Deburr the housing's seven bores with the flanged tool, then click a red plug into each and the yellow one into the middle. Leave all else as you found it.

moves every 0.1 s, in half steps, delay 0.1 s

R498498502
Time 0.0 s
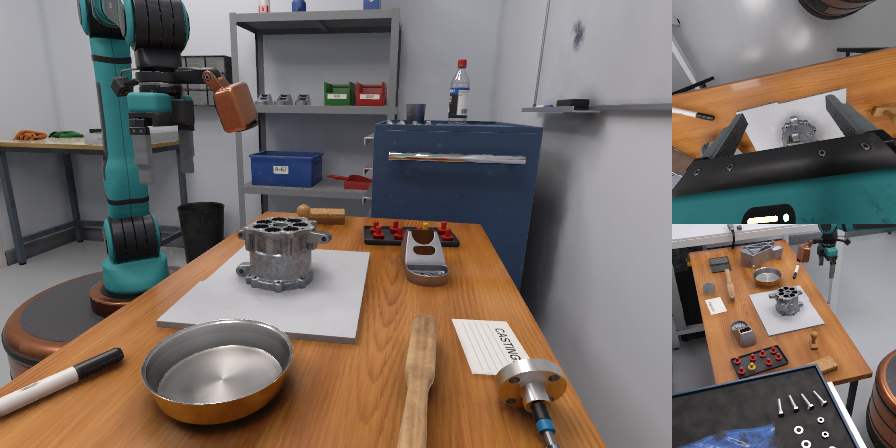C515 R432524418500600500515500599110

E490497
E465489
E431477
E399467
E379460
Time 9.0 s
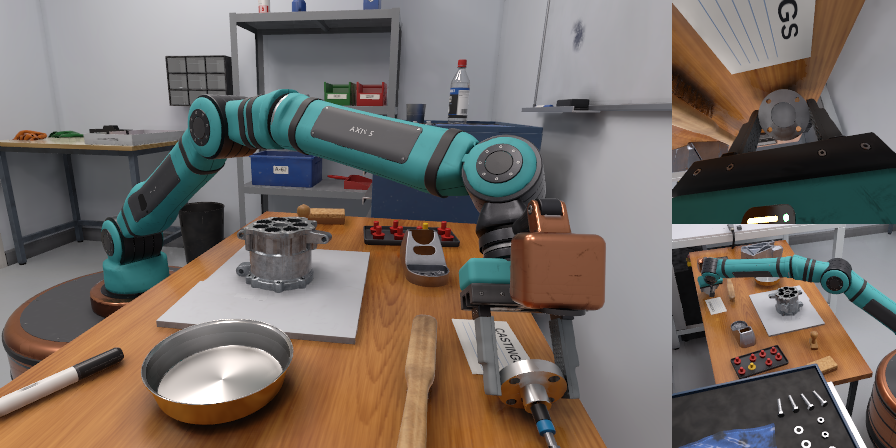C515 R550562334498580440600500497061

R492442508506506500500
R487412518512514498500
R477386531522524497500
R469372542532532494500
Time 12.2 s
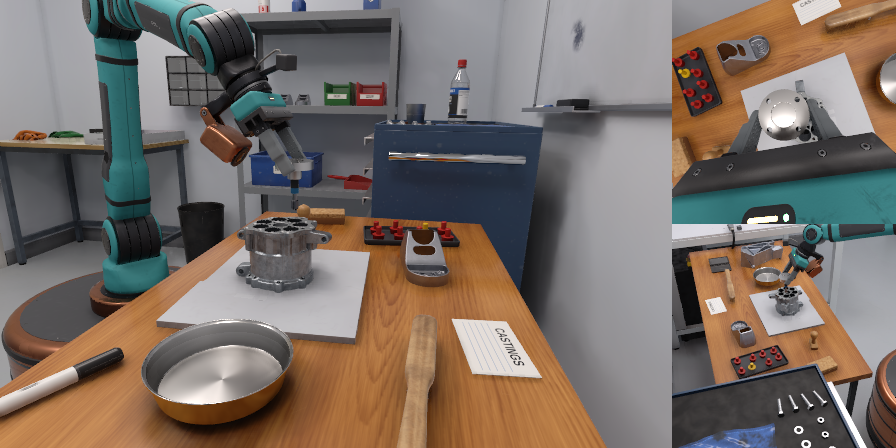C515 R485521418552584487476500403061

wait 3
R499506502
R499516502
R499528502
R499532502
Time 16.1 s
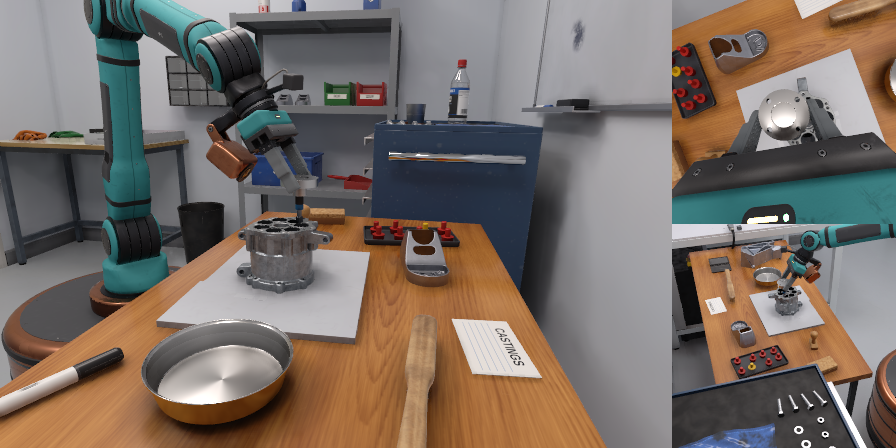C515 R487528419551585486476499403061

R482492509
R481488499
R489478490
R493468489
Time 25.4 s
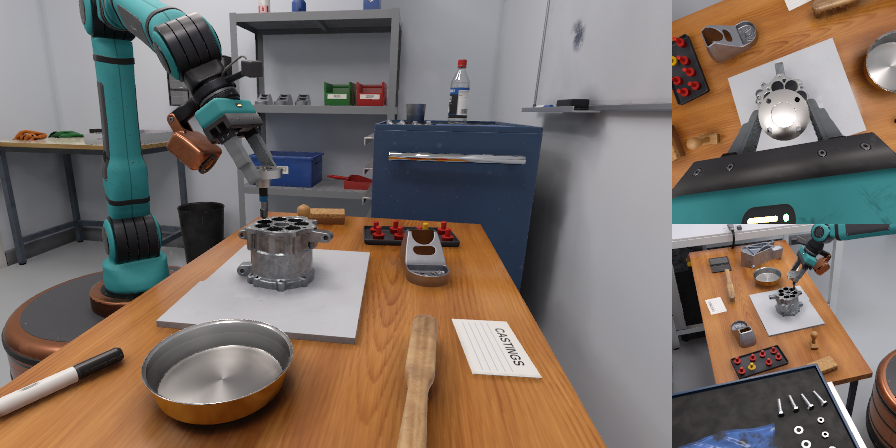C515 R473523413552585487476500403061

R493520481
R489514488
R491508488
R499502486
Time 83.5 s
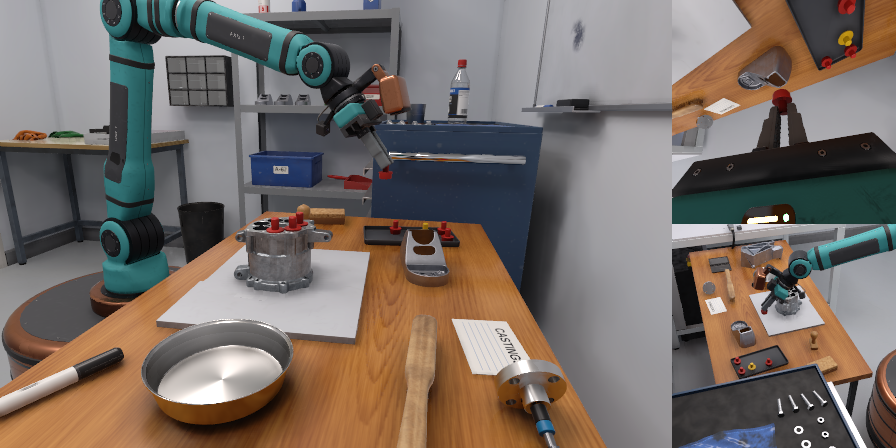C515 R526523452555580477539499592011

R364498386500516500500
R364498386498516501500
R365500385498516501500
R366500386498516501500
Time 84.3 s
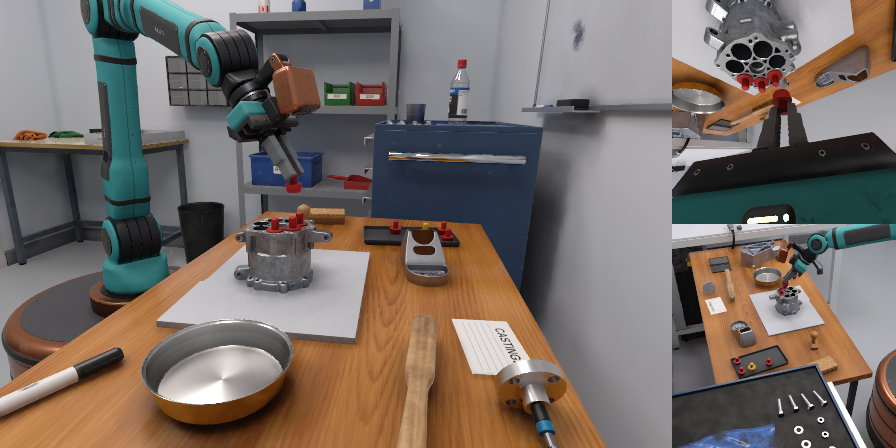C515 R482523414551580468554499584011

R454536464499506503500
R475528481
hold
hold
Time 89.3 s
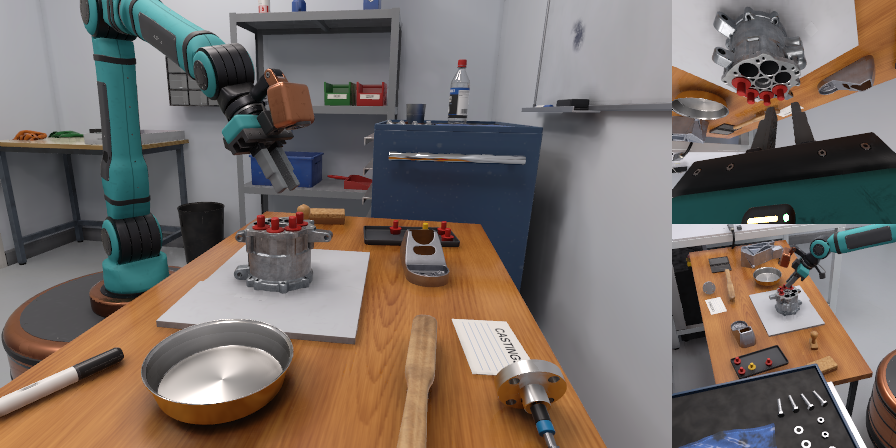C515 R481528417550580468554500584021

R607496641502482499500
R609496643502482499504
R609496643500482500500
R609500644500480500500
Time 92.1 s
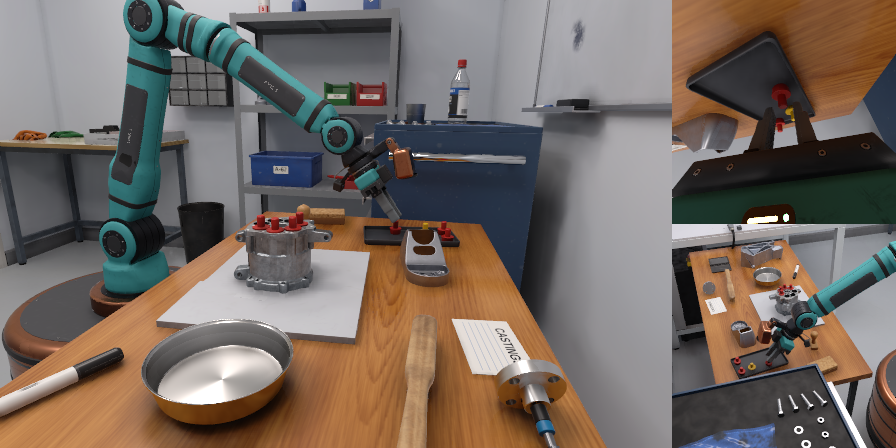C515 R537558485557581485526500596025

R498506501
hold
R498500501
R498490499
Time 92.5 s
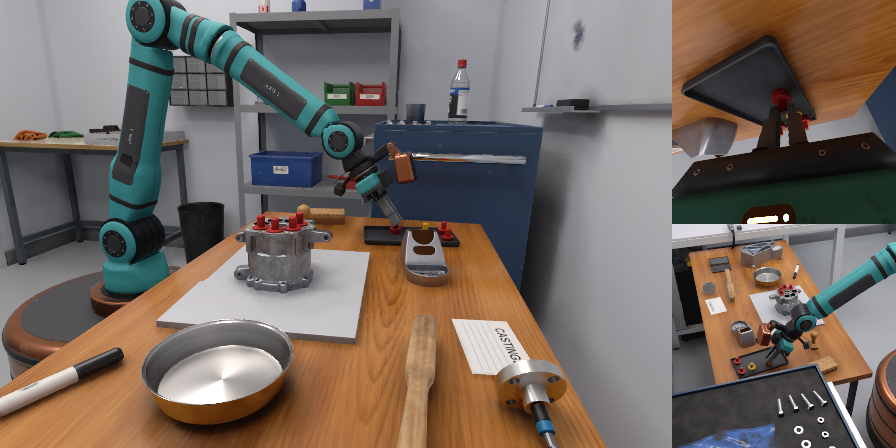C515 R537561485557581485526500596011

R495472495
R486442485500502500500
R474414472500504500500
R458392452500506500500
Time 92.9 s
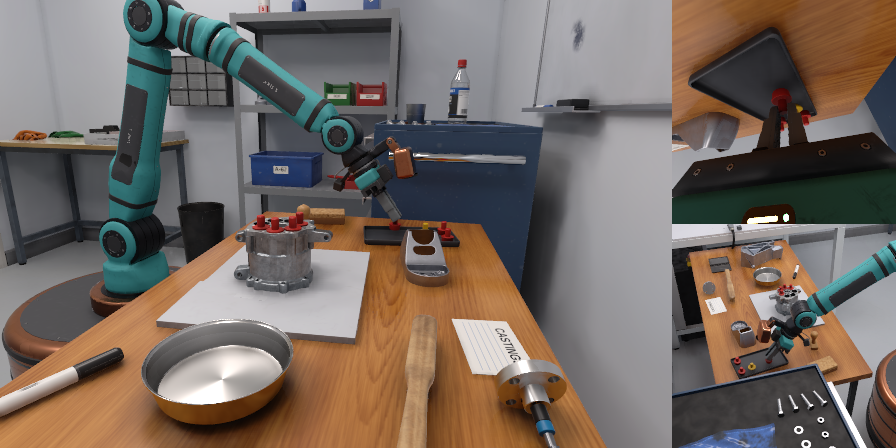C515 R536556484557581484527500596011

R443382431500508500500
R429380414500510500500
R421388403500512500500
R412410394498514501500
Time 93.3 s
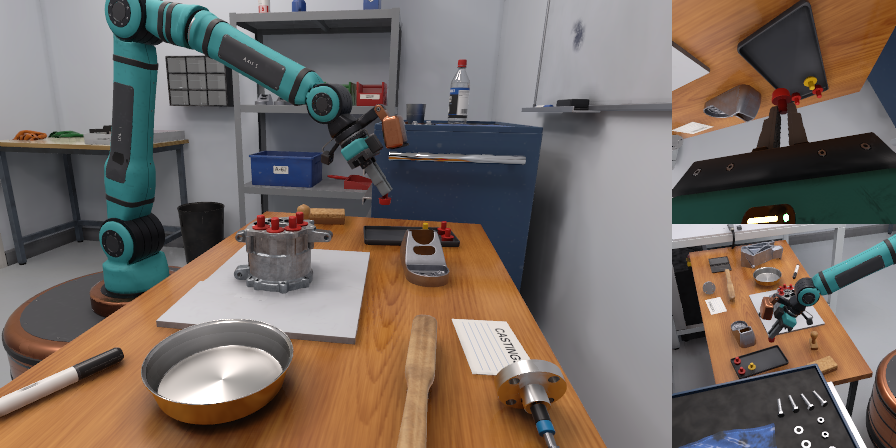C515 R528538473556581482531499595011

R404434384498514501500
R396462375498516501500
R392482367498516501500
R388496364498518501500
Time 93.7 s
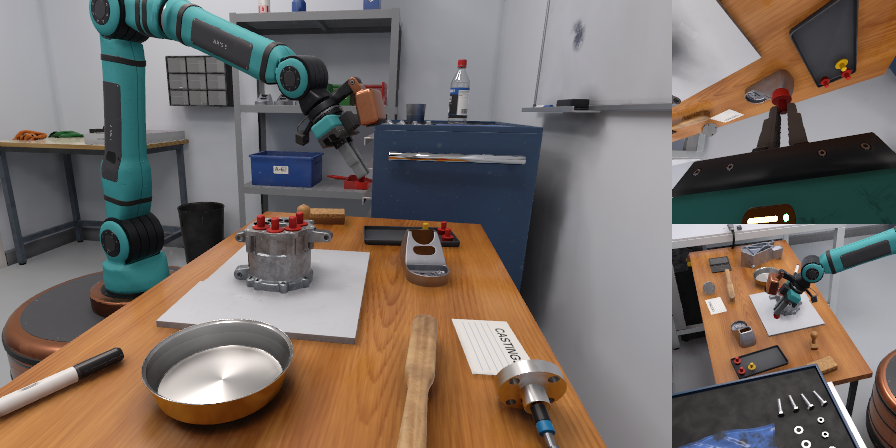C515 R513528455555581478538499593011

R388500363498518501500
R389504366498516501500
R394504371498516501500
R408508390500514500500
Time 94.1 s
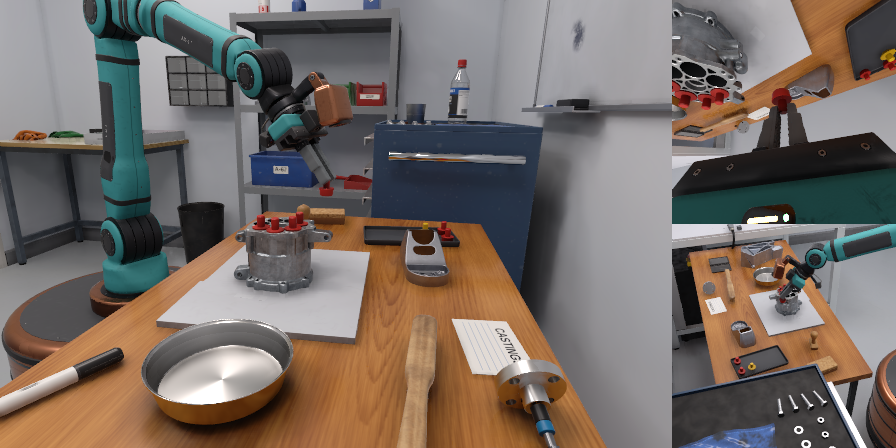C515 R498528436553581474545499589011

R425510411500512500500
R449510441
R471510466498506501500
hold
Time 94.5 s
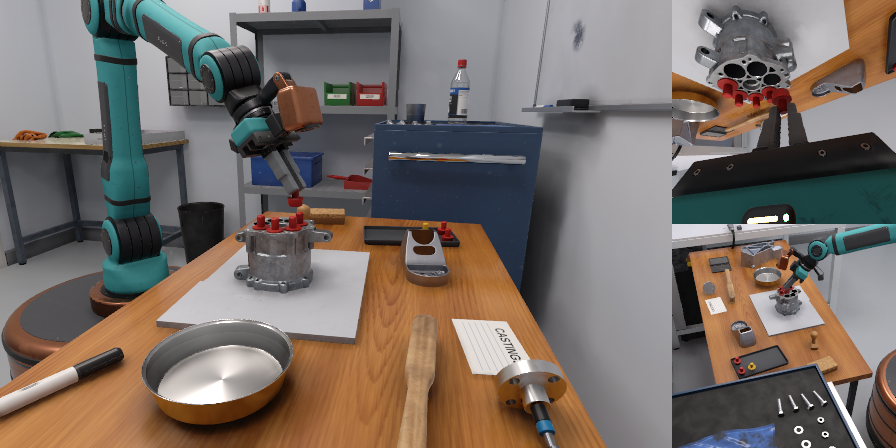C515 R484530419551581471551499586011

hold
hold
R497498502
hold
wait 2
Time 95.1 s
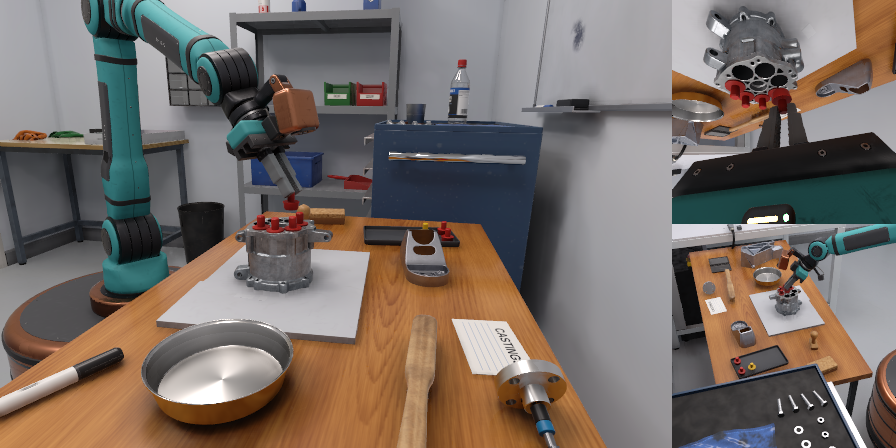C515 R483530418550581469552500585011

R499506503
R501516502
R501524502
R499524503
R498522501
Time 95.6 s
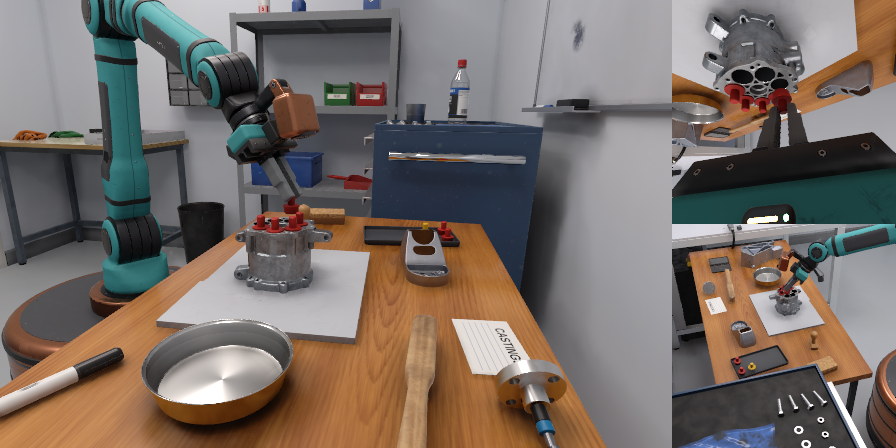C515 R483533418550581469552500585011

R498522501
R498524501
R499524503
R498522504
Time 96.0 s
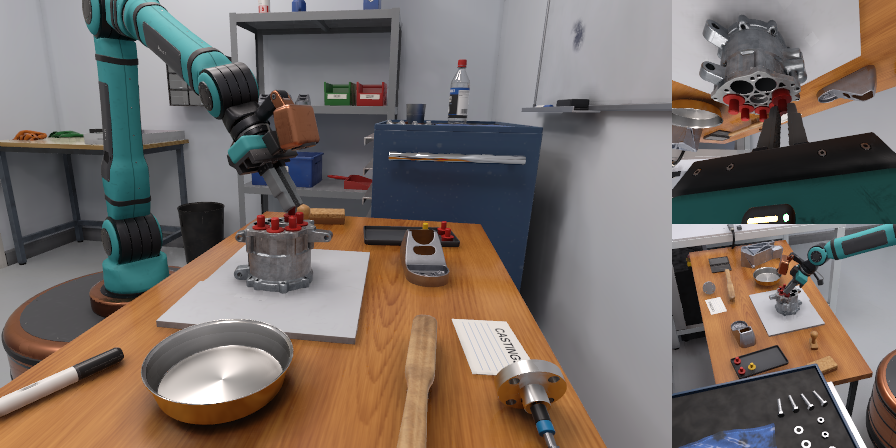C515 R483537418550581469552500585011

R499518503
R499524503
R498526501
R499526503
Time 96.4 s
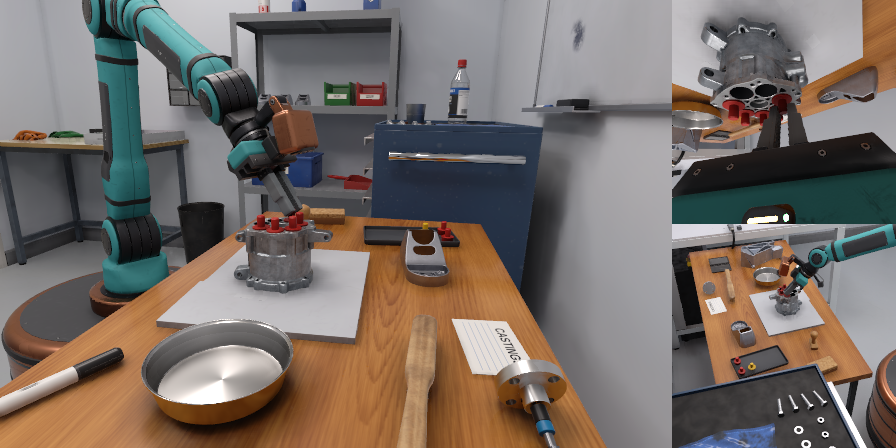C515 R483538418552580468552500585011

R499522503
R499510503
R499500503
R499498503
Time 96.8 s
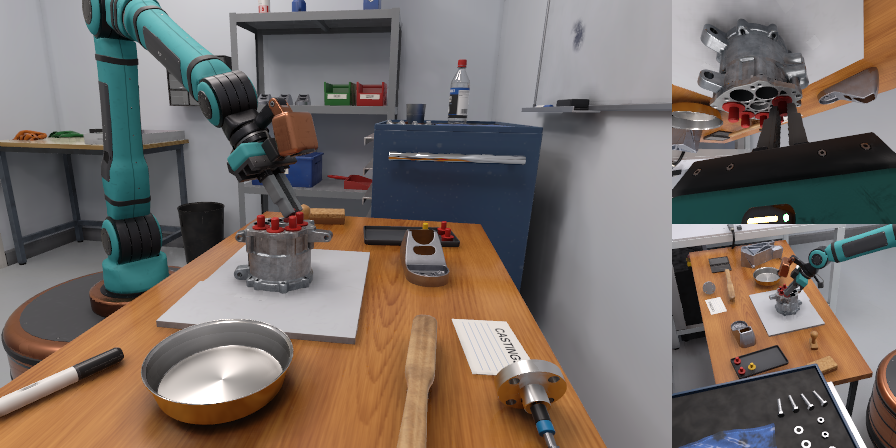C515 R483539418552580468552500585011

hold
hold
hold
R498496501500500500500
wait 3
R499496503500500500510
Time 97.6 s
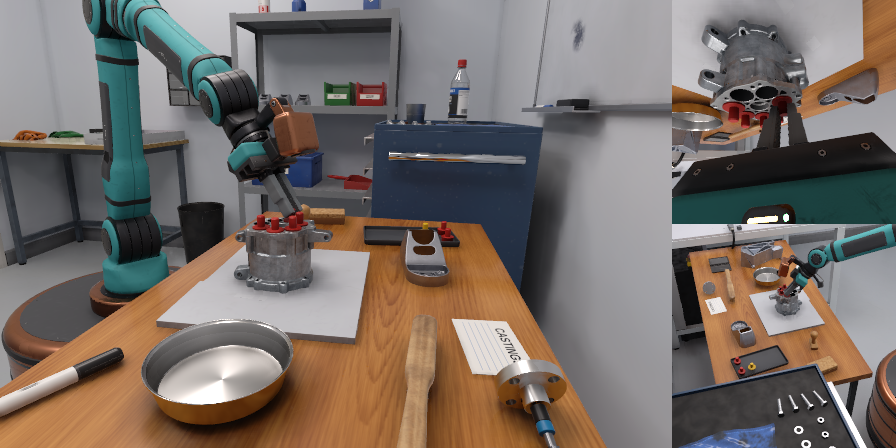C515 R483539418551580469552500585011

R499496503500500500507
hold
hold
R498494501
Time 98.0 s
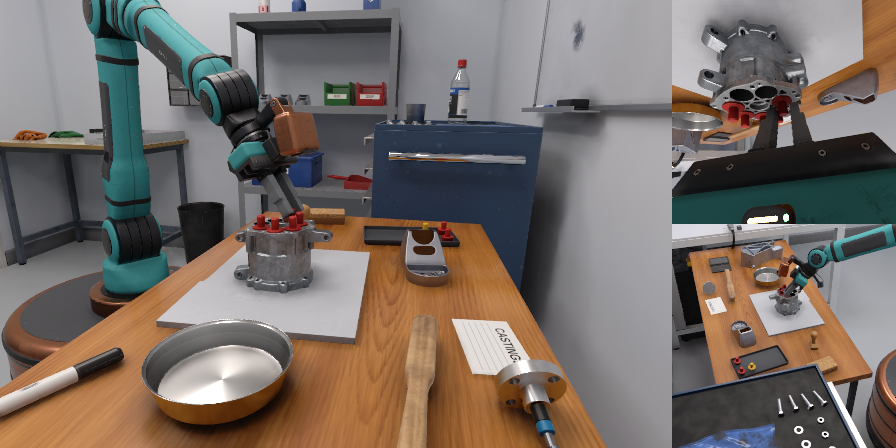C515 R483539418551580469552500585018

R498490501
R499478503501498502500
R500464504
R508452509
R523448519500498500500
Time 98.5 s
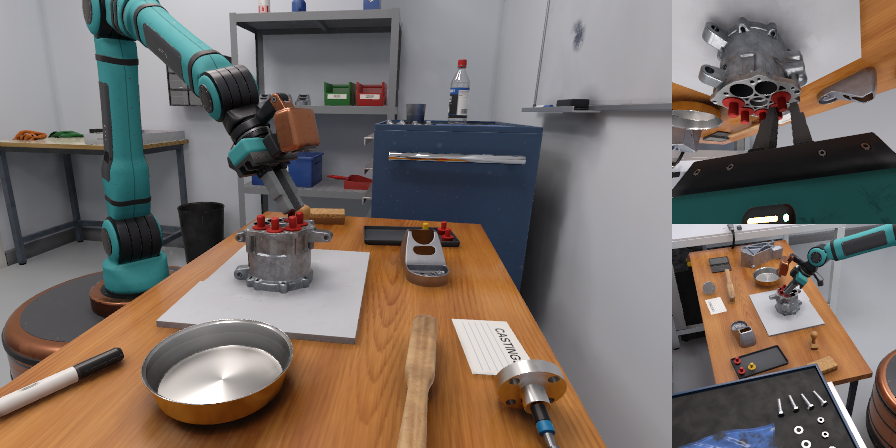C515 R484537418550581470552500586018

R548450534499496498503
R577462554499494498500
R603476571499490498500
R621486585499488498500
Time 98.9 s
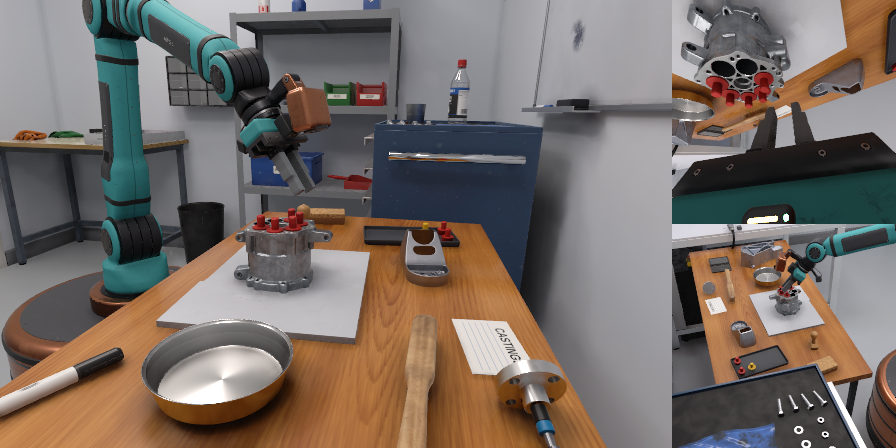C515 R490529422551581470550500586021

R633492592499488498500
R637494596499486498500
R640496598501486497504
R640496600501486497500
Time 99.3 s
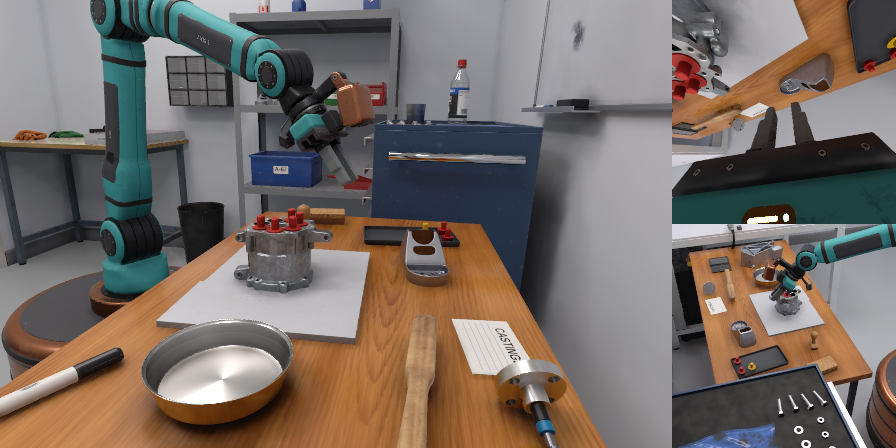C515 R507528434553581473546500589021

R640500597501486497500
R636508596499488498500
R631524591499488498500
R623546587501488497500
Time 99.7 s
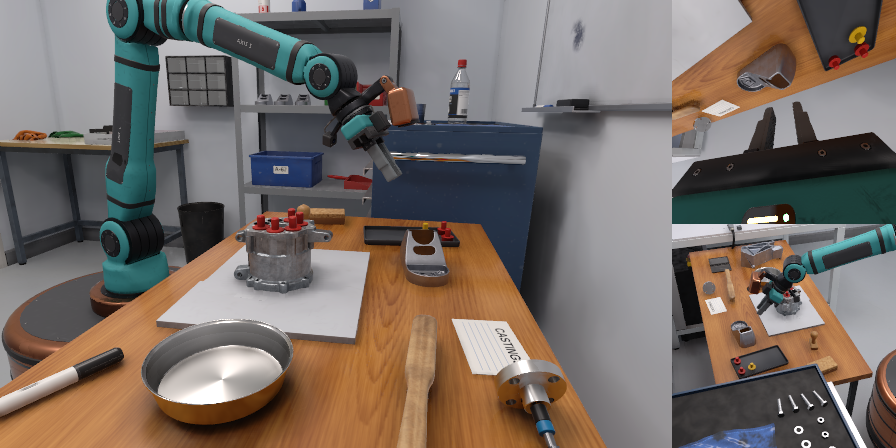C515 R532528450555580477538500592025

R614568581501488497500
R603588574501490497500
R589596563499492498500
R570590550499494498500
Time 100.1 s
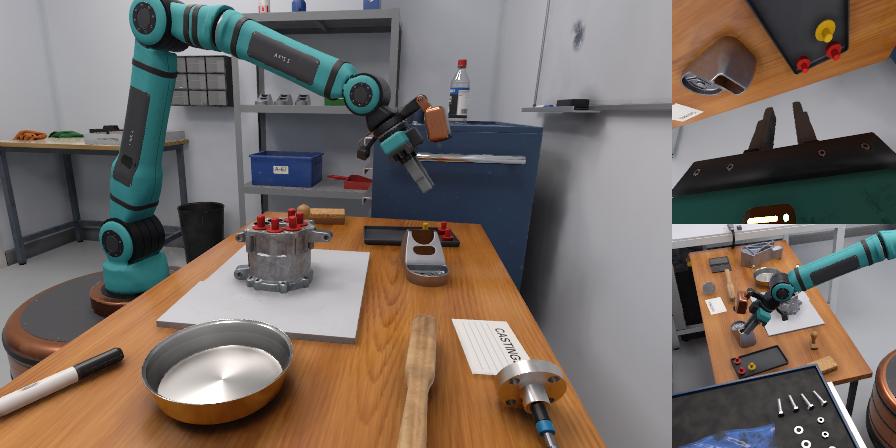C515 R551538464557580480533500594025

R551572538499494498500
R528548522
R514528512
R504512505
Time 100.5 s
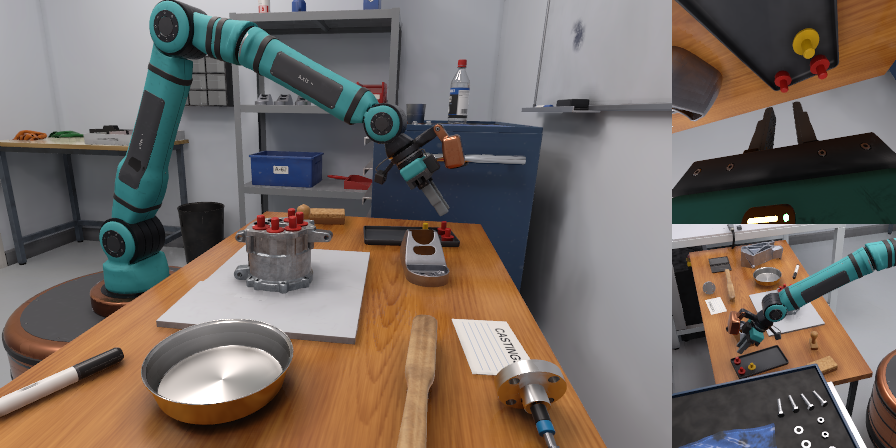C515 R561550470557580482530500595025

hold
R499500503
hold
hold
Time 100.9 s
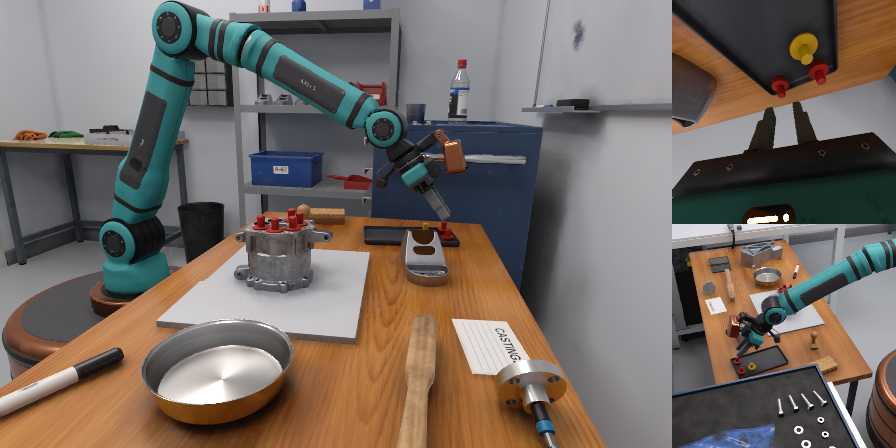C515 R562553471558580482529500596025

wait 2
R502504499
R504510499
R508522498
R510532497
R510534497
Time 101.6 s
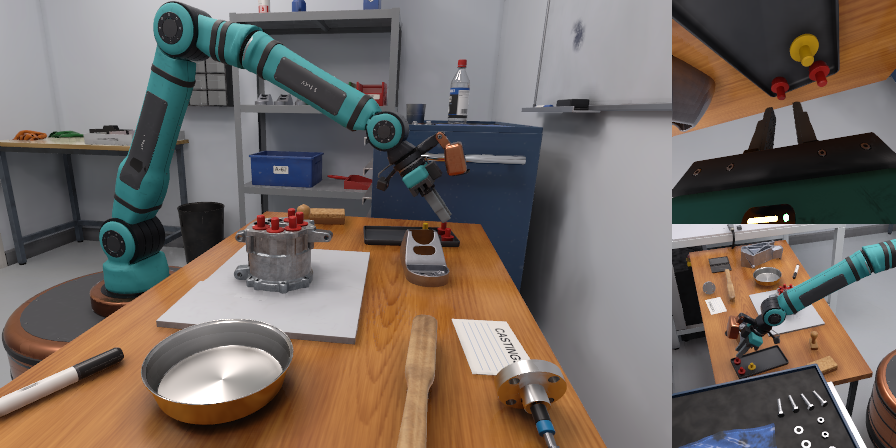C515 R563554471558580482529500596025

R510532497
R506524498
R502518499500500500475
hold
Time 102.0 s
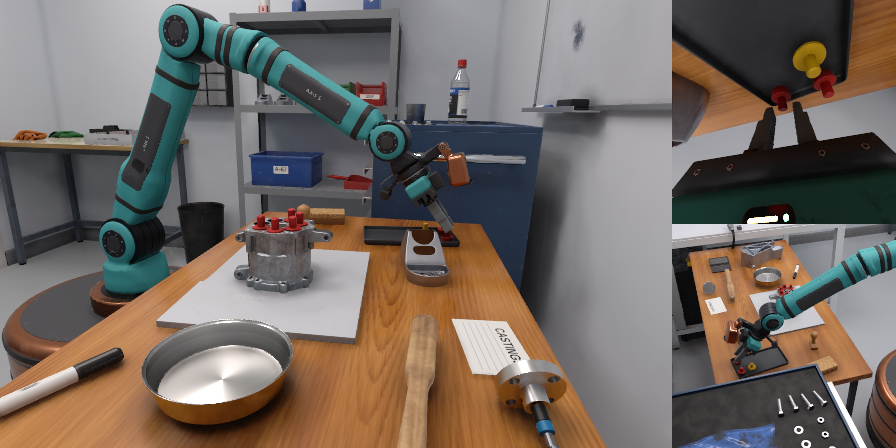C515 R564560470558580482529500596025

hold
hold
R498498501
R498486501
R496470499
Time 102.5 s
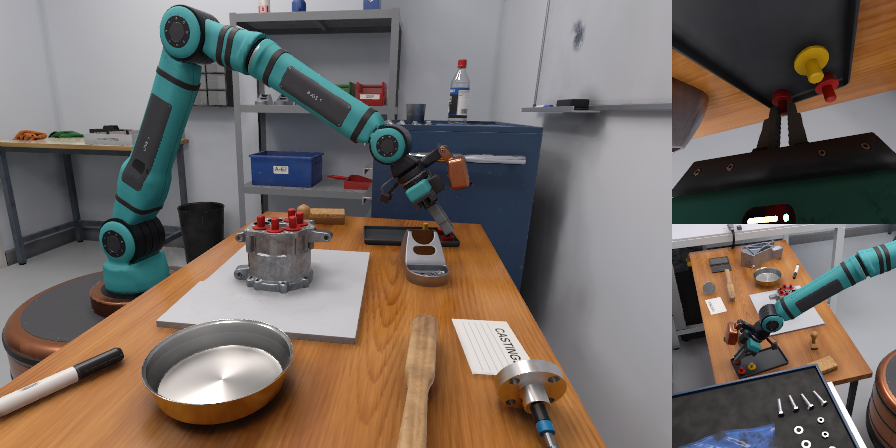C515 R564561470558579482529500596011

R490440495
R480412489500502500500
R467382481500504500500
R454362474500506500500
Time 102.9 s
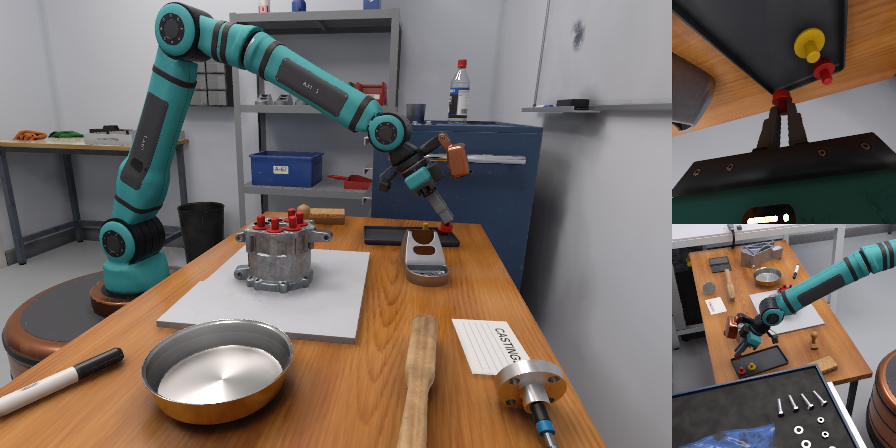C515 R563552469558580482530500595011

R441360466500508500500
R428368458500508500500
R413392447500510500500
R396418439500512500500
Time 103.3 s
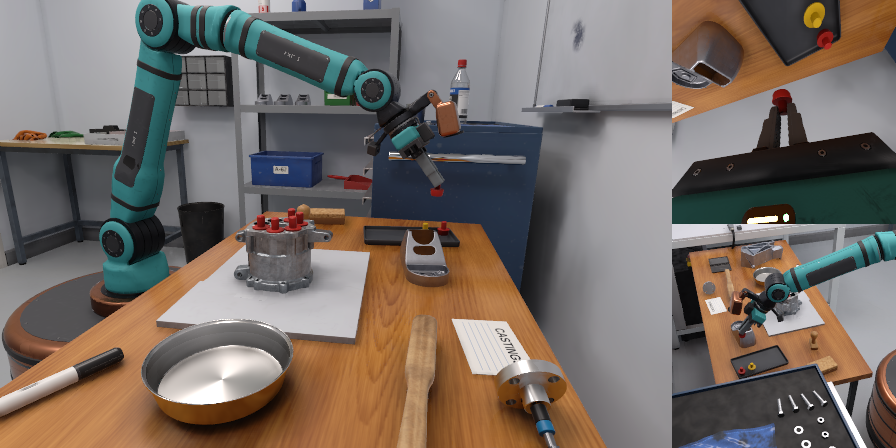C515 R554531463557580480534500594011

R380448427500514500500
R367472420500516500500
R358488415498518501500
R354494414498518501500
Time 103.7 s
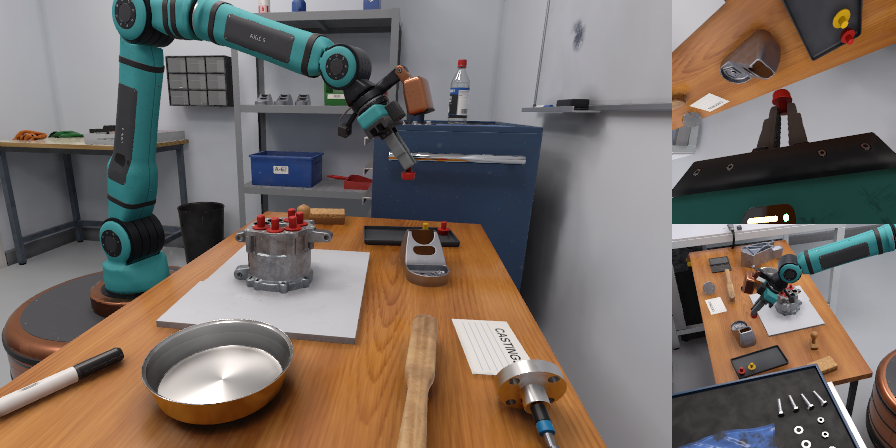C515 R535523452556579476540499591011

R354496413498518501500
R353498414500518500500
R354498414498518501500
R353500414498518501500
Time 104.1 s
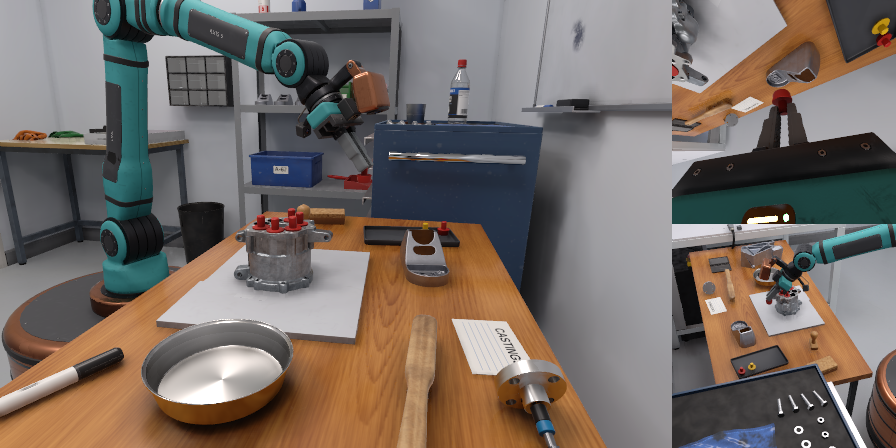C515 R512523438553579471549499587011

R352498412499518503500
R355500413499518503500
R361510418501518502500
R375520426498516501500
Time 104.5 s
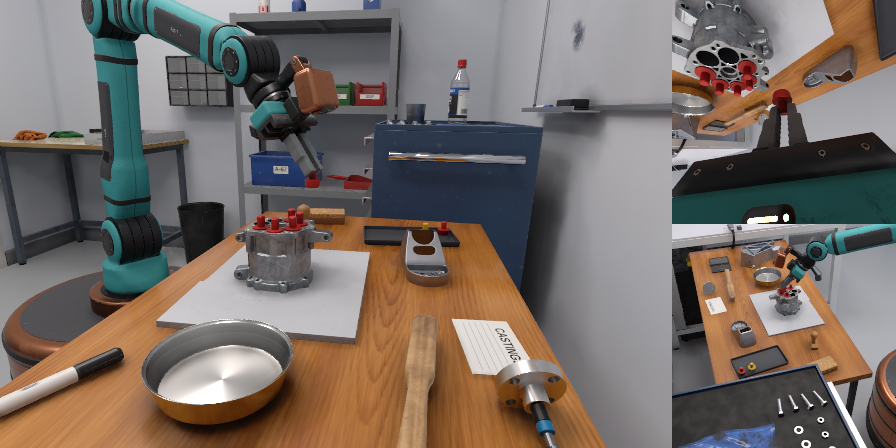C515 R489523424550580466557499582011

R399532442498512501500
R425538456498510501500
R453534475
R474526487
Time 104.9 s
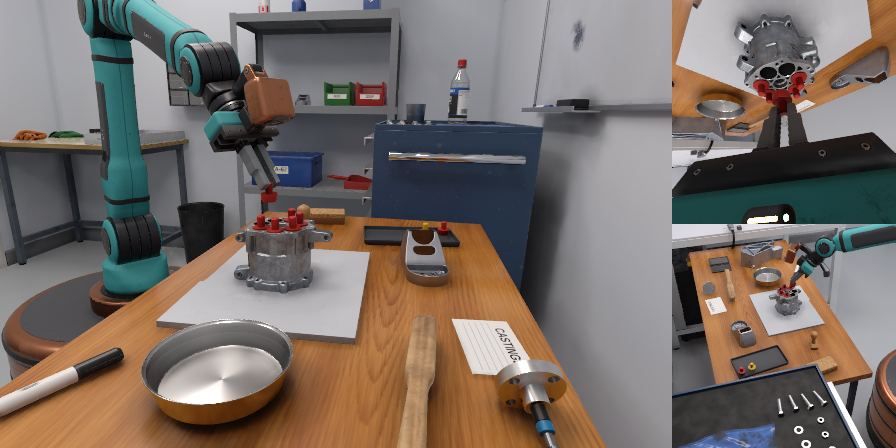C515 R473528414548580462562499578011

R489514496
hold
hold
hold
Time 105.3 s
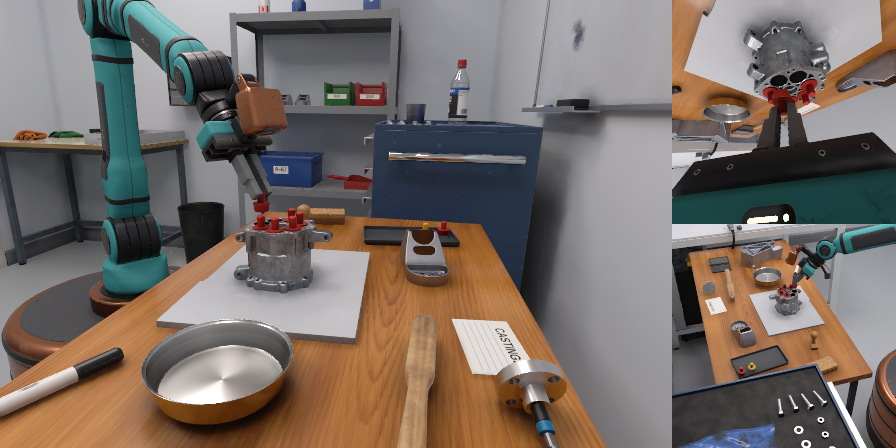C515 R471531413547580462563500577011

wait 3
R495506504
R494514505
R494520505
R497522505
R498522504
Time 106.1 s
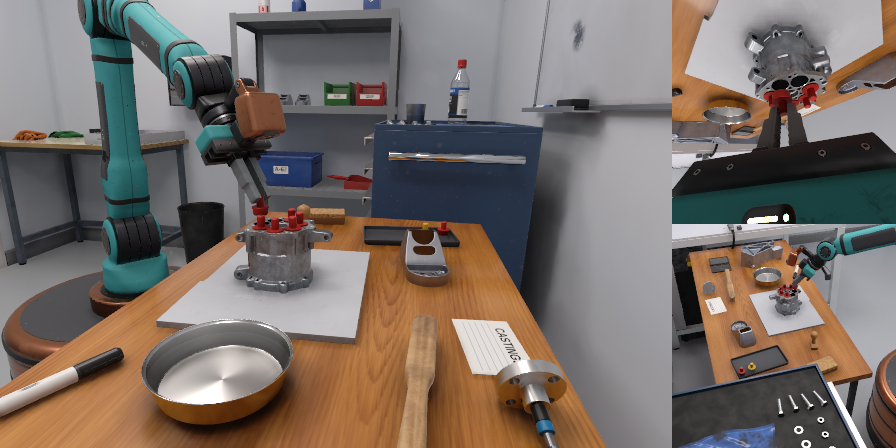C515 R471533413547580462563500577011

R500522503
R498524501
R498524501
R498528501
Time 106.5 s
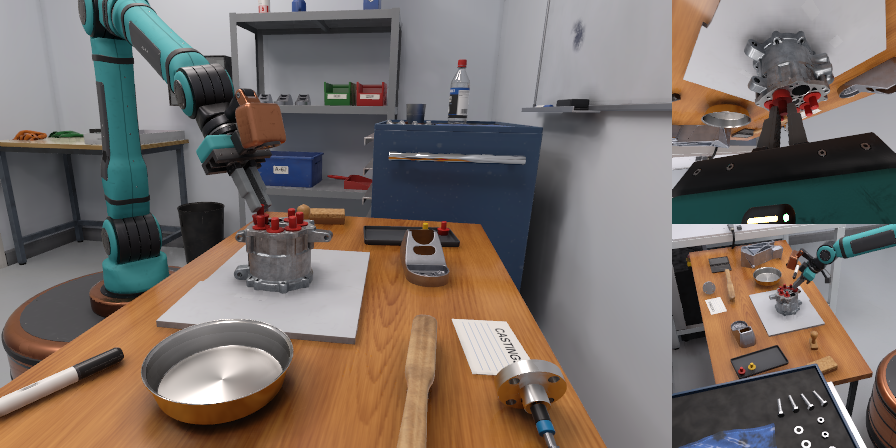C515 R471536413547579462563500577011

R498534501
R497538503
R497538503
hold
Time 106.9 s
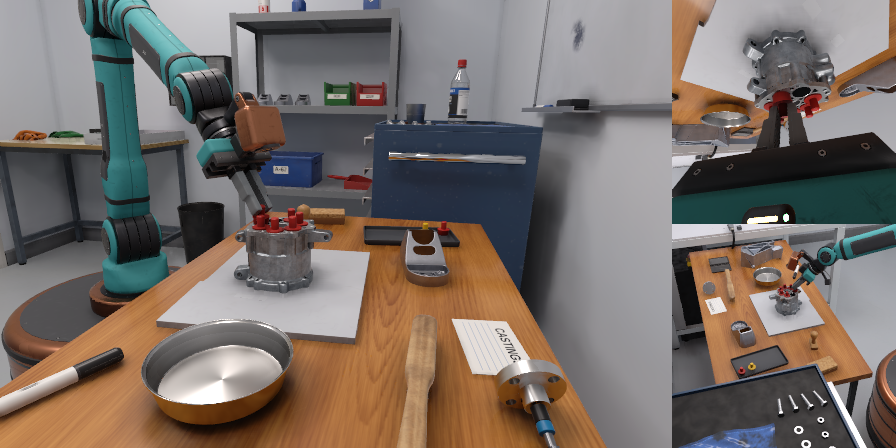C515 R471537413549578461563500577011

R495530504
R495520504
R495512504
R495508504
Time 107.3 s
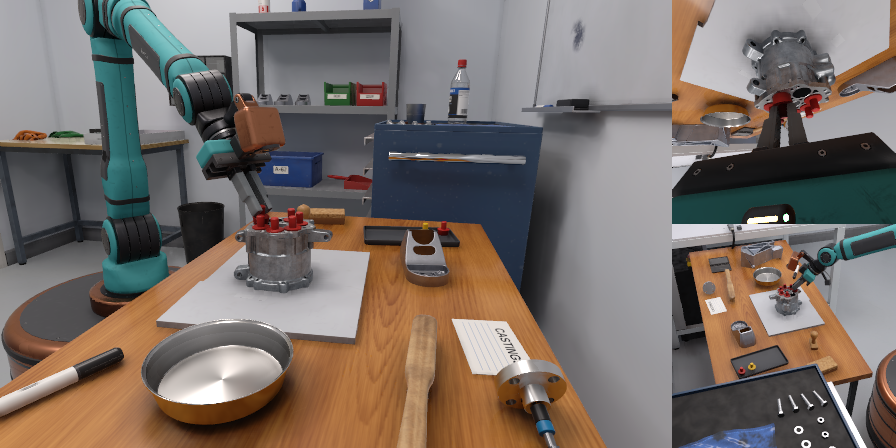C515 R471537413549578460563500577011

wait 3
R495506504
R495502504
R495496504500500500500
R497488503497500497500
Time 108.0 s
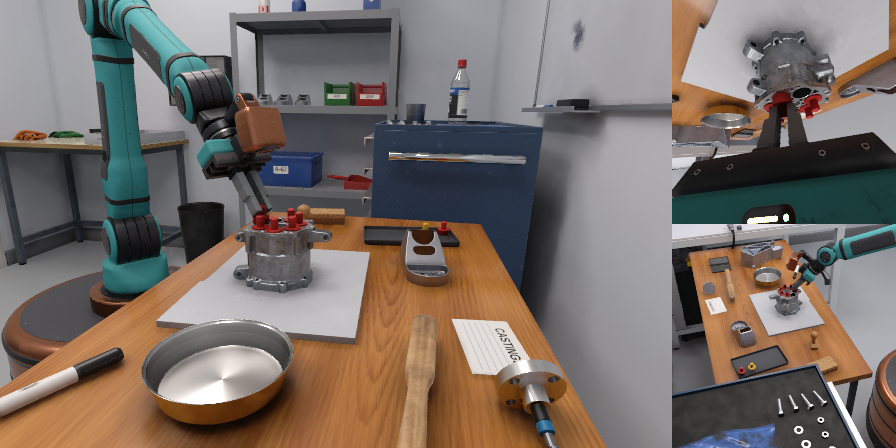C515 R471538413548579461563500577011

R497482503494500492500
R498476501490500488500
R500478500487500485500
R500480500486500483500
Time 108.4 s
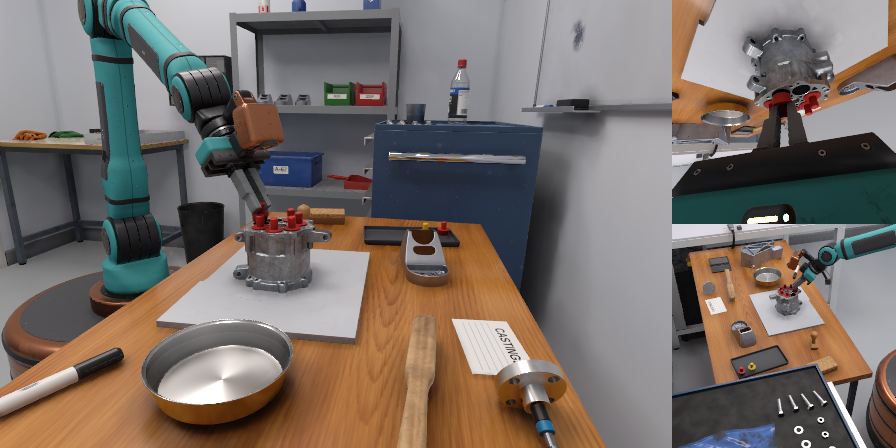C515 R471536413550576459563500577011

R500486500487500485500
R500492500490500488500
R499494498
hold
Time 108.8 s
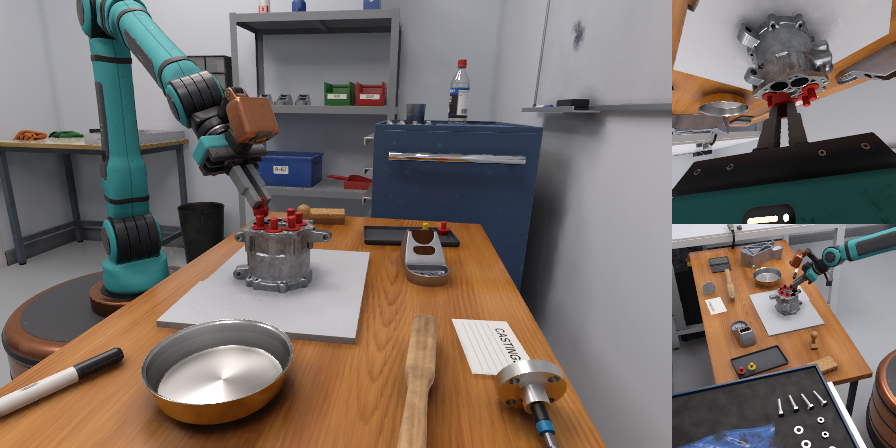C515 R471534413556570455563499577011

hold
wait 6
R498496504
R499496506
hold
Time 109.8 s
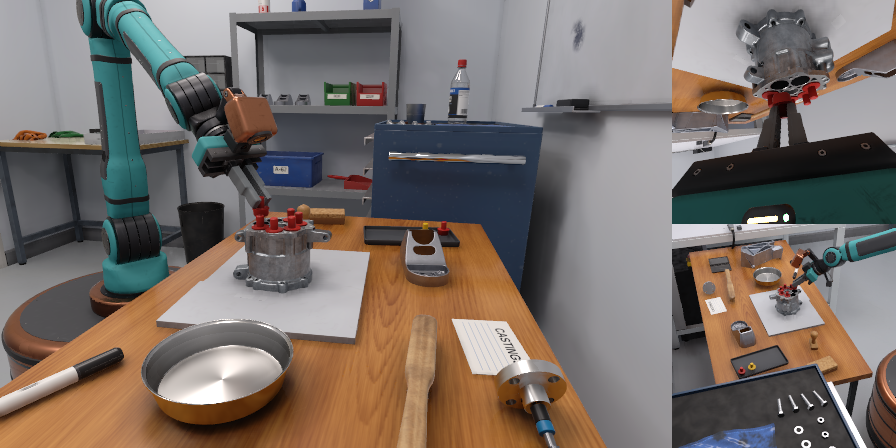C515 R471534413557568454563499577011

R500498503
hold
hold
R497502503
R495508504
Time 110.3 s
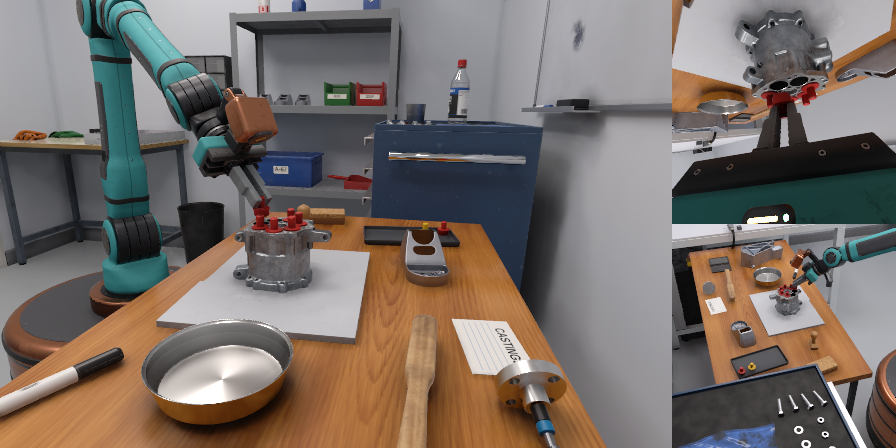C515 R471534413557568454563499577011

R494514502
R497514503
R498516501
R498518501
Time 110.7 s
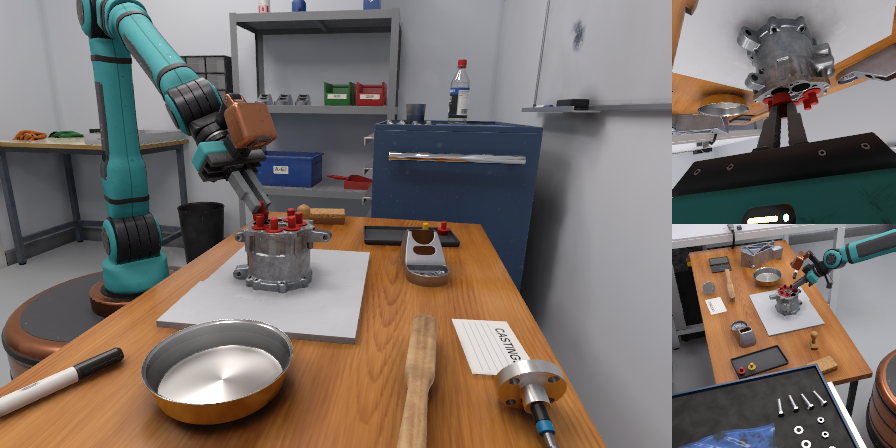C515 R471536413557568454563499577011

R498522501
R498524501
R498522501
R498518501
